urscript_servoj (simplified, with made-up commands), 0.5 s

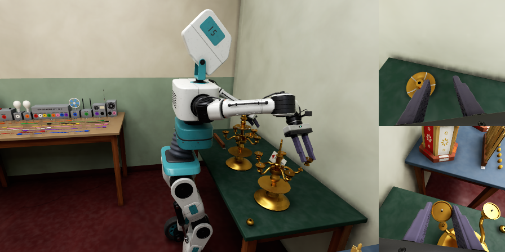R joints 105 37 -115 94 74 -103 -45, 515 -361 265, 9 -63 -77, -99 -15 1, 42. L joints 89 52 -117 82 40 -45 -93, 662 432 145, 65 28 -71, 40 -91 0, 48. Torso joints 377. Base. Camera -201 -1139 741, 18 92 -34, 98 -18 2
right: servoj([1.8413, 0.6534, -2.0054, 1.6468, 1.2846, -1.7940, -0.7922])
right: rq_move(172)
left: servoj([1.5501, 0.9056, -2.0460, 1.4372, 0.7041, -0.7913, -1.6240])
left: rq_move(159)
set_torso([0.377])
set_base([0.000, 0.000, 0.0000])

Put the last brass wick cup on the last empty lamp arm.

right: servoj([1.8142, 0.6319, -2.0264, 1.6811, 1.2991, -1.7748, -0.7254])
right: rq_move(191)
